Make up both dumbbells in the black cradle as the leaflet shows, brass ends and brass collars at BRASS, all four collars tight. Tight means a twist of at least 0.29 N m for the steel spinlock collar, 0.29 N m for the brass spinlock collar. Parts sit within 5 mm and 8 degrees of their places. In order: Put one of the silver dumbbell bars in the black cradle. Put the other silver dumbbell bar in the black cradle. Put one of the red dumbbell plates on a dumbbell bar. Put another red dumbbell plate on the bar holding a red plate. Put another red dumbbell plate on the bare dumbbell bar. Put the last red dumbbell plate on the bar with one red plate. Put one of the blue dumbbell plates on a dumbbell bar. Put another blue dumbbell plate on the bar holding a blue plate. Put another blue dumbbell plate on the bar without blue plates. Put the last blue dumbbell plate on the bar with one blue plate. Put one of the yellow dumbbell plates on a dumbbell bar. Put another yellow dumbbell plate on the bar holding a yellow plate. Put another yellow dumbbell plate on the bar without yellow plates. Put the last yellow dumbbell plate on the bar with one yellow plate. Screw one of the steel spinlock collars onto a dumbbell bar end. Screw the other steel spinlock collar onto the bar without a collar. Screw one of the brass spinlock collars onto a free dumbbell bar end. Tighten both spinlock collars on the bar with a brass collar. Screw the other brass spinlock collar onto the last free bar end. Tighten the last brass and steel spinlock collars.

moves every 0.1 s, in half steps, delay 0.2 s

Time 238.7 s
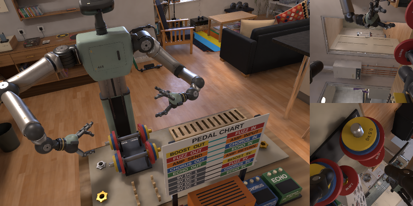C536 R398699445565555553494434575067t500454645i523599632m500538647r477600632e311622464 L488673481412497452497600498100t500560645i523398629m500442646r477398629e529677588

R500526497473478511500r500502498
R499526496472476509500
R499526496470476511500
R499526496471478512500
R499526496473478511500
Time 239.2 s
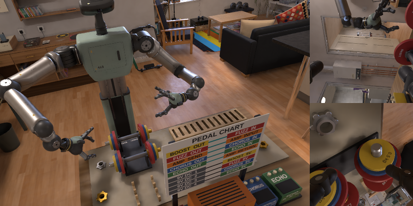C536 R397708443546575548479456588064t500458645i523599632m500540647r477602629e318617459 L488674481412497452497600498100t500560645i523398629m500442646r477398629e529678588

R499526496472476509500
R500526497472476509500
R499526496472478509500
R499526496470478511500
R499524496473478511500
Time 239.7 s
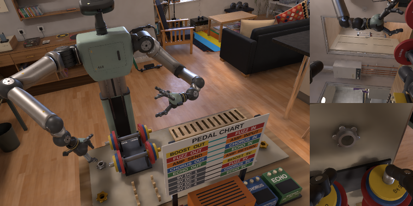C536 R397716441529589535463477590064t500458645i523599632m500540647r477603629e324614457 L488674481412497452497600498100t500560645i523398629m500442646r477398629e529678588

R500524497476480508500
R500520497479482506500
R499516498482486506500
hold
hold
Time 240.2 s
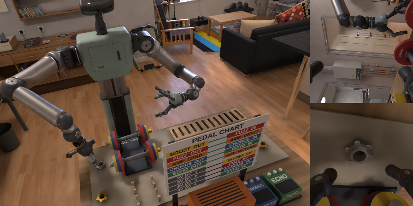C536 R397723439516597517446494584064t500458645i523599632m500540647r477603629e328613455 L488674481412497452497600498100t500560645i523398629m500442646r477398629e529678588

hold
R501516504t500502500m500498500
R506532508499502498500t500501500i500503497m500499500
R510542510t500507500i500502498m500489499r500498502e519522492
R511546511497502500500t500501500i500503497m500499500r500500499
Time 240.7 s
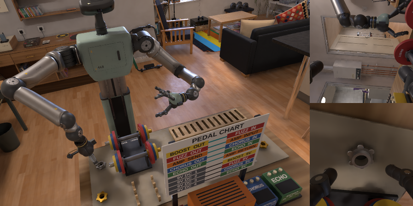C536 R397725439514598514444496583064t500458645i523599632m500540647r477603629e329614454 L488673481412497452497600498100t500560645i523398629m500442646r477398629e529677588

R510542510t500503500m500496500r500499500
R505538509t500501500i500503498m500502500r500501499
R505532506m500501500
R502528506i500504496
R501516502
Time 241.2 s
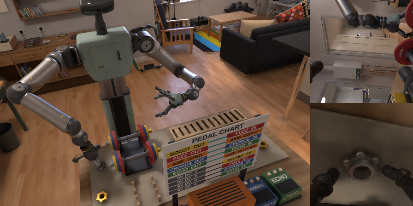C536 R400737441514598512445497584055t500462645i523599633m500535646r477602629e333620453 L488674481412497452497600498100t500560645i523398629m500442646r477398629e529677588

Ri500502498
Rt500498501
hold
Rm500501501
R496508505t500497501
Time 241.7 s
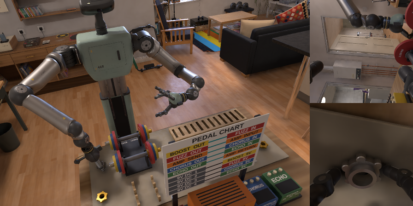C536 R400740442515598511445499584054t500464644i523602629m500536646r477603629e334622453 L488673481412497452497600498100t500560645i523398629m500442646r477398629e529677588

hold
Rt500503501m500497501
Rt500507500m500494500
Rt500510500m500490500
Rt500512500m500488500
Rt500512500m500488500
Rt500503499i500499501m500495499r500499501
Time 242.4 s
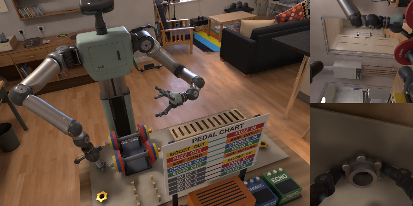C536 R400739441515598511445499584052t500465645i523603629m500534647r477603629e334622453 L488674481412497452497600498100t500560645i523398629m500442646r477398629e529677588

Rt500508497i500496504m500487496r500495504
Rt500513496i500494505m500480493r500494505
R495502506t500515496i500494505m500480494r500494505
R493488508t500516496i500494505m500480494r500494505
R492470503t500517496i500494505r500494505
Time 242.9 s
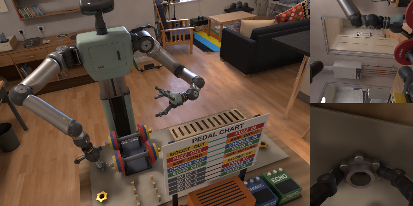C536 R401740441515598511445499584041t500469644i523600632m500527646r477599632e334622453 L488674481412497452497600498100t500560645i523398629m500442646r477398629e529677588

R493450498i500493505m500480494r500493505
R489436496503502500500m500479494r500493504
R488424494506504498500e478458504
R490432497512508496500t500515496i500496503m500478493r500494504e479466506
R494454502521516491500i500495503r500493504e479486506
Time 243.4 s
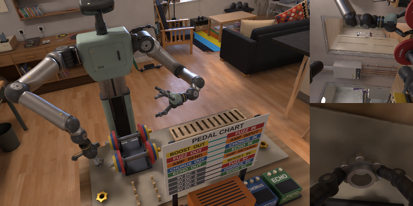C536 R399731441515598512446497584040t500470644i523590639m500528646r477589639e331617454 L488673481412497452497600498100t500560645i523398629m500442646r477398629e529678588

R496468505527522489500i500497502
R496470505530524489500i500500499r500498501
R498470507530524489500i500499500r500498501
R498470507528524491500
R499470508528524491500i500495503
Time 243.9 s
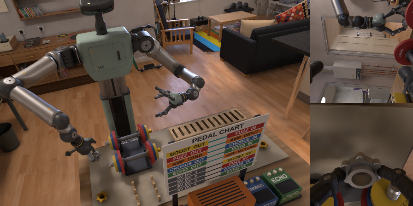C536 R398719441524594526457486589040t500471644i523586642m500528646r477581644e324613456 L488673481412497452497600498100t500560645i523398629m500442646r477398629e529678588

R497470510529522488500
R496470508529522488500
R498472507528522491500
R499472508528524491500
R499472511527524489500
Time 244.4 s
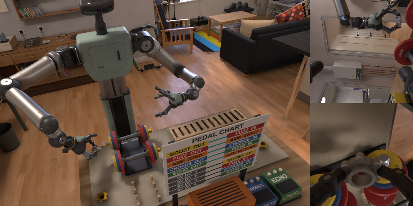C536 R398710443541580544476463590040t500471644i523581644m500528646r477580644e319616459 L488673481412497452497600498100t500560645i523398629m500442646r477398629e529678588

R497470510529524488500
R497470510529522488500
R497470510529524488500
R497470510528524491500
R497472510528522491500
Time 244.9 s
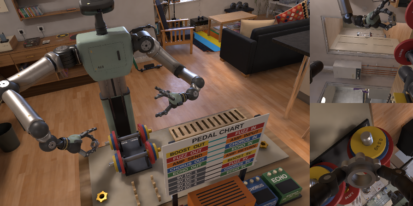C536 R398702445559562552491442581040t500471644i523581644m500528646r477580644e312620463 L488673481412497452497600498100t500560645i523398629m500442646r477398629e529678588

R500470510529522488500
R499470511529524488500
R499472511527524489500
R499472511527524489500
R499470511529524488500
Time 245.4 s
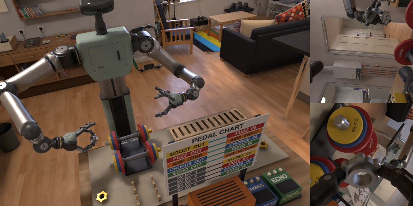C536 R398694447575542551501423563040t500471644i523581644m500528646r477580644e304626470 L488674481412497452497600498100t500560645i523398629m500442646r477398629e529678588

R499470511529524488500
R499470511529524488500
R499470511529524488500
R500470513529524488500
R500470513527524489500
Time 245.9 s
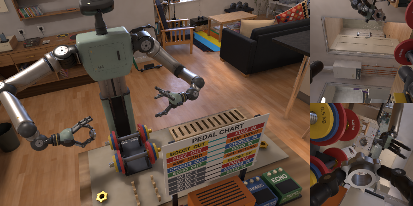C536 R398686449589522541504409540040t500471644i523581644m500528646r477580644e294631482 L488673481412497452497600498100t500560645i523398629m500442646r477398629e529677588

R499472511527524489500
R499472511527524489500
R500474513527522489500
R500476513524518492500
R499480508519516492500
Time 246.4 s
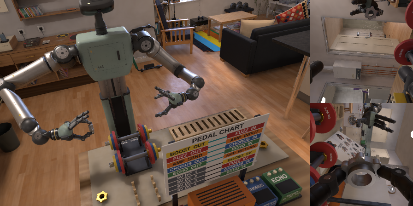C536 R398678452597505523502401515040t500471644i523581644m500528646r477580644e286631493 L488673481412497452497600498100t500560645i523398629m500442646r477398629e529677588

R499484506512512493500
hold
hold
hold
R502514483493500498500
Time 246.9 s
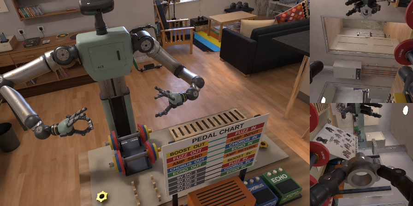C536 R398674453599497511497400500040t500471644i523581644m500528646r477580644e283629498 L488673481412497452497600498100t500560645i523398629m500442646r477398629e529677588

R505530461484498495500e524532469
R506548439474498492500
R509564424467498493500
R514578426469498493500
R518582435475500494500
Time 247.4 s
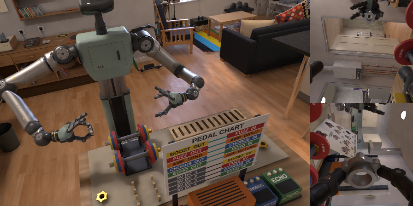C536 R399678447599495513494400508040t500471644i523581644m500528646r477580644e288636492 L488673481412497452497600498100t500560645i523398629m500442646r477398629e529677588

R521590448485500497500
R525594458
R530596467
R530594474
R525578480
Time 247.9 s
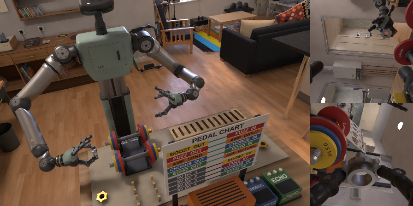C536 R404704428598493516488405529040t500471644i523581644m500528646r477580644e307654480 L488674481412497452497600498100t500560645i523398629m500442646r477398629e529677588

R517554486
R508528494
hold
R498498501
hold
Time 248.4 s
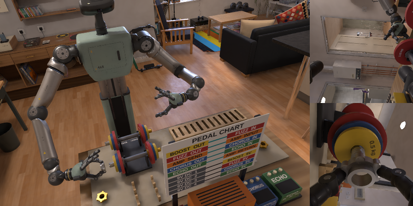C536 R409722423599493516489405529040t500471644i523581644m500528646r477580644e325666476 L488674481412497452497600498100t500560645i523398629m500442646r477398629e529677588

R501498502500502500500
R514500505
R525500509500502500500
R526500510
R519498508
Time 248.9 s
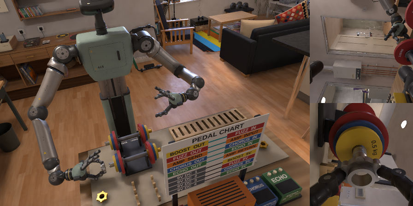C536 R410723423599493514489405529040t500471644i523581644m500528646r477580644e325666476 L488674481412497452497600498100t500560645i523398629m500442646r477398629e529677588

R513498507
R512498506
R512498506
R513498507503500500500
R511498507515500503500
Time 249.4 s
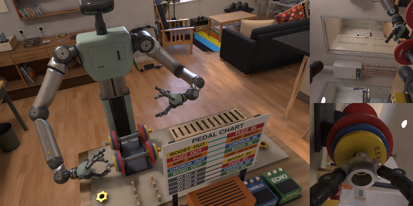C536 R415723425599493514489405529040t500471644i523581644m500528646r477580644e326667476 L488674481412497452497600498100t500560645i523398629m500442646r477398629e529677588

R509496505529500508500
R509496505535500513500
R509496505538500513500
R509496505538498513500
R509498505537498512500
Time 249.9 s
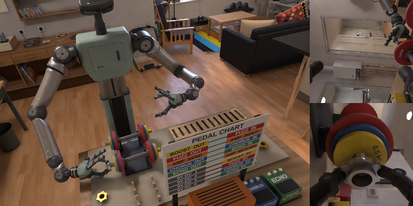C536 R416723425599496512495401512039t500471644i523581644m500528646r477580644e323666476 L487673481412497452497600498100t500560645i523398629m500442646r477398629e529677588

R509498505537500512500
R509496505538500513500t500513497i500500499r500499500
R508496504538498513500
R508498504536498510500
R509498505523500507500i500498501r500498500
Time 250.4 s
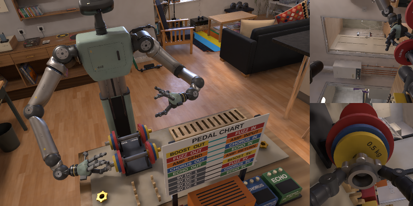C536 R416722425599503512505402481039t500471644i523581645m500528646r477580644e321663476 L488673481412497452497600498100t500560645i523398629m500442646r477398629e529677588

hold
hold
R500500503
R493500501
R493500501
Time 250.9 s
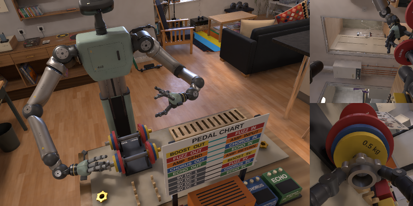C536 R416722425599507513511408461039t500471644i523578645m500528646r477577645e320662476 L488673481412497452497600498100t500560645i523398629m500442646r477398629e529677588

R494500499
hold
hold
Rt500507499m500488497
Rt500500499m500499500
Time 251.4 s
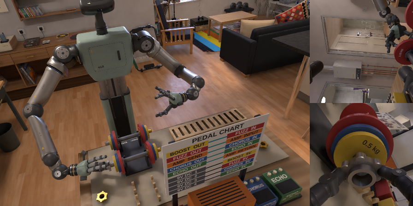C536 R416722425599507513511408461040t500471644i523578645m500528646r477577645e320662475 L488674481412497452497600498100t500560645i523398629m500442646r477398629e529677588

R494498499t500499500m500501500
R497496500
R500494500t500499500
R502492499t500499500i500502499m500501500r500502499
R503490498500500497500t500495500i500506497m500505500r500506497
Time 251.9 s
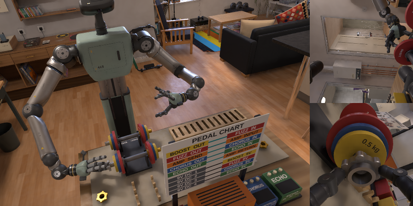C536 R415722424599507513511409461043t500469644i523578645m500530646r477577645e320662475 L488674481412497452497600498100t500560645i523398629m500442646r477398629e529677588

R504488499t500491500i500514492m500509500r500515492
R507488499t500487500i500514492m500511500r500514492
R506488498t500487500i500513491m500509500r500515490
R504490499499502498500t500489499i500511492r500509494
R501488502t500498500i500509493r500506496
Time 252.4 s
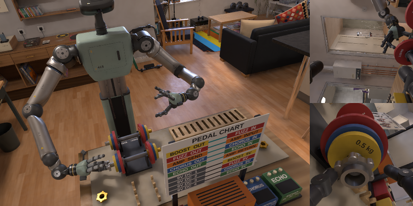C536 R417720424599506513510409461064t500458645i523591638m500539646r477591638e320662475 L488673481412497452497600498100t500560645i523398629m500442646r477398629e529677588

R495478516499500498500t500502500r500504498
R492466529i500503497r500504497e463482511
R493456523496500498500t500505500r500503497
R499450508
R506454488496500498500t500506500r500504496
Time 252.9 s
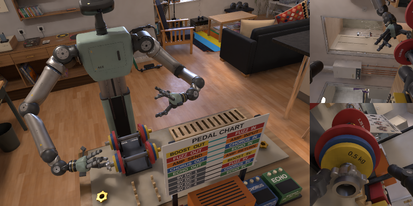C536 R417716426599505513509408462074t500451644i523601630m500542646r477601631e315660477 L488674481412497452497600498100t500560645i523398629m500442646r477398629e529677588

R511460469496500498500t500507501r500504496
R516476455496500498500t500507501
R518496445494502499500
R518520451494502499500
R513536465494500499500t500498500
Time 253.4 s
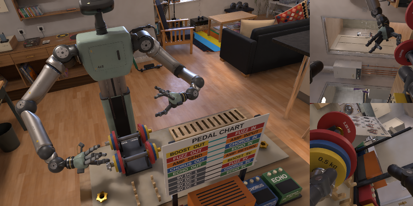C536 R419705421599504513508407464065t500460645i523602629m500543646r477599633e314656475 L488673482412497452497600498100t500560645i523398629m500442646r477398629e529677588

R507544487494500499500t500496500r500504496
R502548506t500494500
R495546526496500498500t500492500
R490540543t500490500r500504496
R486522554499500498500t500489500
